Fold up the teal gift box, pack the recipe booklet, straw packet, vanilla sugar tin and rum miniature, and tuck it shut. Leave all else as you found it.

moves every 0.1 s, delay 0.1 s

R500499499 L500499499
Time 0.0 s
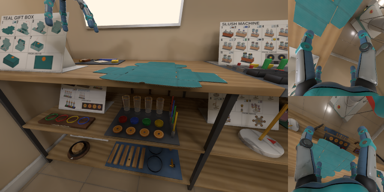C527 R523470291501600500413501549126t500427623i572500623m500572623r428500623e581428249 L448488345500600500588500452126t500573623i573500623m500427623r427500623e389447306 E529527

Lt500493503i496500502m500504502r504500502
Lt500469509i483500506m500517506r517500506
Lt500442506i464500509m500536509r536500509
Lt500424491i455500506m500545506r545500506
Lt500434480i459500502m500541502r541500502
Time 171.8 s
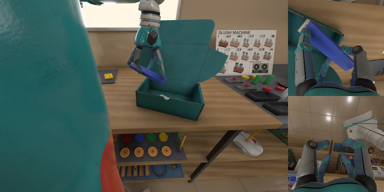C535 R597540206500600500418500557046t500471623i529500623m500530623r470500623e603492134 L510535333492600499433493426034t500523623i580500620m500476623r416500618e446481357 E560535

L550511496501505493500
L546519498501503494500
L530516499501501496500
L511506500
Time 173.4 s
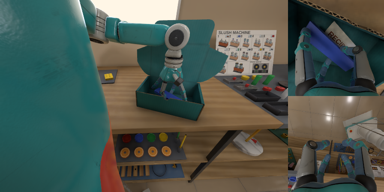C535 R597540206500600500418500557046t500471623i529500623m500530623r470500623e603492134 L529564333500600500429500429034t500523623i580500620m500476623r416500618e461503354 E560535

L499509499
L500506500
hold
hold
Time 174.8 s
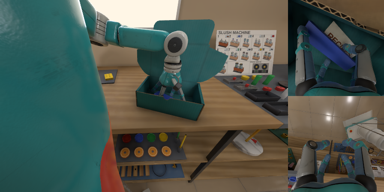C535 R597540206500600500418500557046t500471623i529500623m500530623r470500623e603492134 L529567333500600500429500429051t500532623i587500616m500468623r413500616e461504353 E560535

L500498499i509500493
Li505500495
R499493500e500495500 L500493500i506500495r496500497e499498499
R499485500e500486500 L500485500i503500497r496500497e498493497
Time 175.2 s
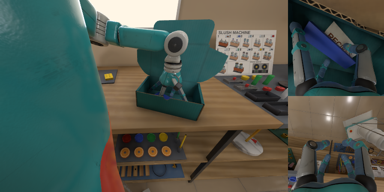C535 R597540206500600500418500557046t500471623i529500623m500530623r470500623e603492134 L529566333500600500429500429052t500533623i593500611m500467623r408500612e461504353 E560535

R500477499e500478500 L499478499i503500497e498488496
R500475499e500476500 L499475499r497500497e498487496
R499475500e500477500 L499475500i502500498r498500498e498487496
R499479500e499479500 L499479500i502500498e498488495
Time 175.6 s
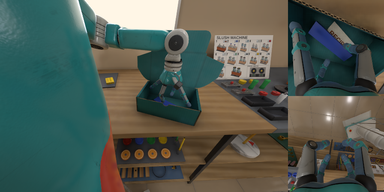C535 R597539207500600500418500557046t500471623i529500623m500530623r470500623e603491134 L530565333500600500429500429052t500533623i593500611m500467623r404500609e460507351 E560535

R499486500e499484499 L499486500e498492495
R500495499 Li502500498e499499496
Li502500498
Li502500498
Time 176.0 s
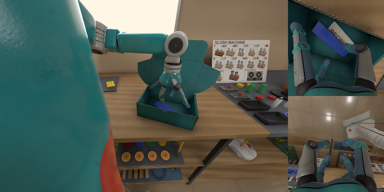C535 R597541206500600500418500557046t500471623i529500623m500530623r470500623e603491134 L529567333500600500429500429052t500533623i592500612m500467623r404500608e459511350 E560535

Li504500496
hold
L500494499t500507500m500493500
L500483499t500508500m500492500
L494473500
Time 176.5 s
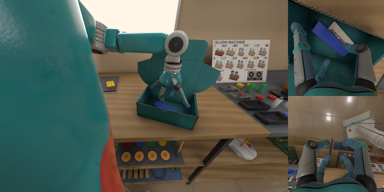C535 R597540206500600500418500557046t500471623i529500623m500530623r470500623e603491134 L529565333500600500429500429058t500536623i592500612m500465623r404500608e460509350 E560535

L481467499500500501500
L466470499499502502500
L455481501499503503500
L450492503499504504500
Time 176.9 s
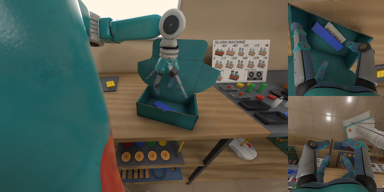C535 R597540206500600500418500557046t500471623i529500623m500530623r470500623e603491134 L519553333498600500428499431068t500540623i592500612m500460623r404500608e449500353 E560535

L449500505499505505500
L449504509499504504500
L450507513499504504500
L452509517499505504500
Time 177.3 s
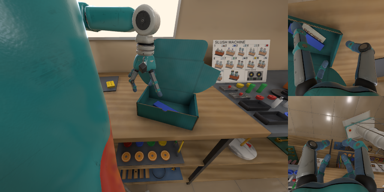C535 R597540206500600500418500557046t500471623i529500623m500530623r470500623e603491134 L497553336492600499424493435068t500540623i592500612m500460623r404500608e430486352 E560535

L455510522499504504500
L457511527499504504500
L460513531499505503500
L465514535499505502500
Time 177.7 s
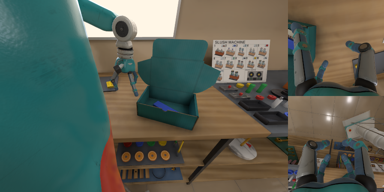C535 R597540206500600500418500557046t500471623i529500623m500530623r470500623e603491134 L477559346486599498420487441068t500540623i592500612m500460623r404500608e421469349 E560535

L470514539499504501500
L476515543499504500500
L483514547500505499500
L488512549500506498500
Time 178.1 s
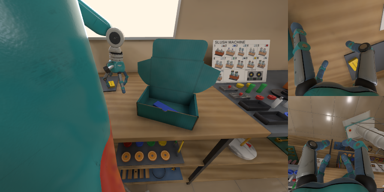C535 R597540206500600500418500557046t500471623i529500623m500530623r470500623e603491134 L465565364485599497417486447068t500540623i592500612m500460623r404500608e419469348 E560535

L491509549500506496500
L488504548501506494500
L479494543502507493500
L468489534501507493500
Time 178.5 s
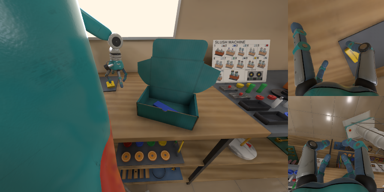C535 R597540206500600500418500557046t500471623i529500623m500530623r470500623e603491134 L461569385492600498411492454068t500540623i592500612m500460623r404500608e419474348 E560535

L461492522501506494500
L464497512502504495500
L480498505
hold
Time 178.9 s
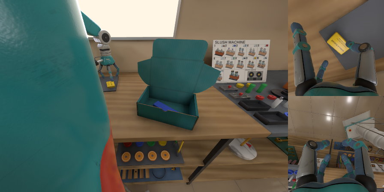C535 R597540206500600500418500557046t500471623i529500623m500530623r470500623e603491134 L446566394500600500408500461068t500540623i592500612m500460623r404500608e416468346 E560535

L500499500
hold
L499504499
L498515499
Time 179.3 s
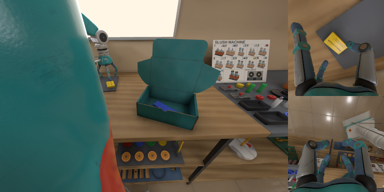C535 R597540206500600500418500557046t500471623i529500623m500530623r470500623e603491134 L446566394500600500408500461068t500540623i592500612m500460623r404500608e416469346 E560535

L496523499
L497523500500501500500
L499520500
L500517499
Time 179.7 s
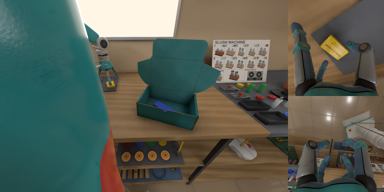C535 R597540206500600500418500557046t500471623i529500623m500530623r470500623e603491134 L445576394500600500408500462068t500540623i592500612m500460623r404500608e415479345 E560535

L500514499
hold
hold
hold
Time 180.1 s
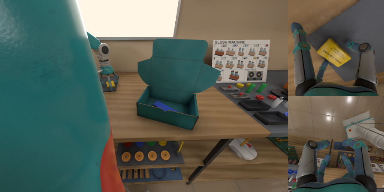C535 R597540206500600500418500557046t500471623i529500623m500530623r470500623e603491134 L445581394500600500408500462068t500540623i592500612m500460623r404500608e415483345 E560535

hold
Lt500495500m500505500
hold
Lt500495500m500505500
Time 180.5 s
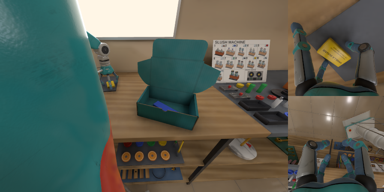C535 R597540206500600500418500557046t500471623i529500623m500530623r470500623e603491134 L445581394500600500408500462062t500537623i592500612m500462623r404500608e415483345 E560535

Lt500495500m500505500
Lt500495500m500505500
Lt500495500m500505500
Lt500495500m500499500
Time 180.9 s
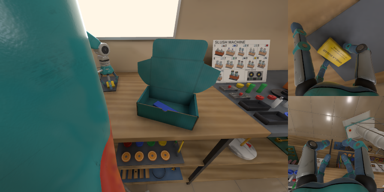C535 R597540206500600500418500557046t500471623i529500623m500530623r470500623e603491134 L445581394500600500408500462051t500531623i592500612m500467623r404500608e415483345 E560535

Lt500495500m500498500
Lt500498500
Lt500496498m500509498r501500501
Lt500492497i501500499m500517496r505500504
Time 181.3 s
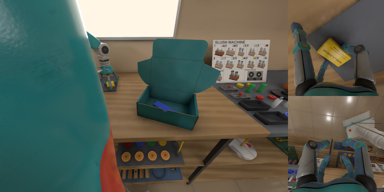C535 R597540206500600500418500557046t500471623i529500623m500530623r470500623e603491134 L445581394500600500408500462048t500528623i592500612m500466623r404500609e415483345 E560535

Lt500487495i498500501m500523493
Li496500503m500520493r505500504
Lt500486495i496500503r505500504
Li498500502r505500504
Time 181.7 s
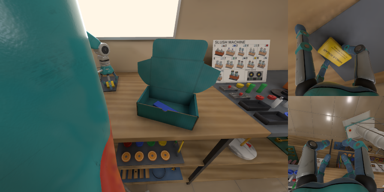C535 R597540206500600500418500557046t500471623i529500623m500530623r470500623e603491134 L445581394500600500408500462045t500528623i586500617m500470623r410500613e415483345 E560535

Lm500519493r506500504
Lr506500504
L500498500i499500500r506500504
L499494500i499500501r506500503
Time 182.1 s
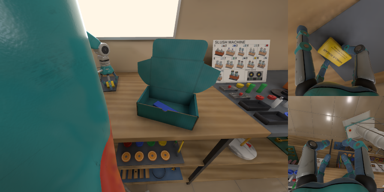C535 R597540206500600500418500557046t500471623i529500623m500530623r470500623e603491134 L445581394500600500408500462045t500528623i585500617m500470623r416500618e415483345 E560535

L502485498499499500500i497500502r505500503
L507470492497498501500
L514463484495497502500i499500501r504500502
L524471473494494503500
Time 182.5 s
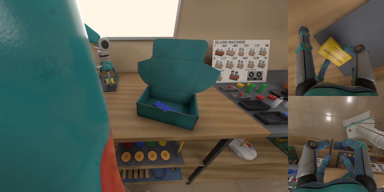C535 R597540206500600500418500557046t500471623i529500623m500530623r470500623e603491134 L448570391499600496409497459045t500528623i583500619m500470623r421500621e416473346 E560535

L529484464492492504500
L529489460492492503500i501500499
L527490458494493503500
L526490457496494502500
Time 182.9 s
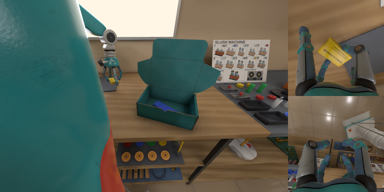C535 R597540206500600500418500557046t500471623i529500623m500530623r470500623e603491134 L461565373494599486414488450045t500528623i582500619m500470623r423500622e418467347 E560535

L527490457497494501500
L527488458499495501500
L527487458500495501500
L529486459501495500500
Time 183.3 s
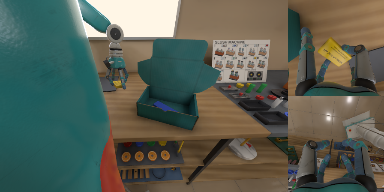C535 R597540206500600500418500557046t500471623i529500623m500530623r470500623e603491134 L473560355494598484419485443045t500528623i581500620m500470623r423500622e420464347 E560535

L532486462503495499500
L536486467504494499500
L540486472504495499500
L543487477504496499500
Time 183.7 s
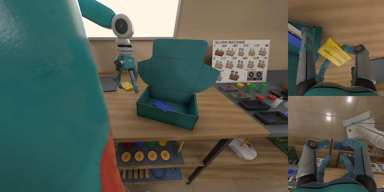C535 R597540206500600500418500557046t500471623i529500623m500530623r470500623e603491134 L488555340496599489423490437045t500528623i581500620m500470623r423500622e423475350 E560535

L546489482504496498500
L548490486504496498500
L550492488504496498500
L550495491504496499500
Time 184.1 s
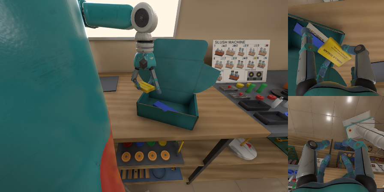C535 R597540206500600500418500557046t500471623i529500623m500530623r470500623e603491134 L509551334499600495427496432045t500528623i581500620m500470623r424500622e440494354 E560535

L548502494503497499500
L545512495502498499500
L535515496502499499500
L517509498
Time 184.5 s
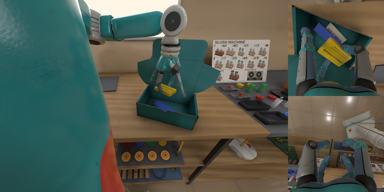C535 R597540206500600500418500557046t500471623i529500623m500530623r470500623e603491134 L529555332499600499430499429045t500528623i581500620m500470623r423500622e460505352 E560535

hold
hold
L499498500
L500504500
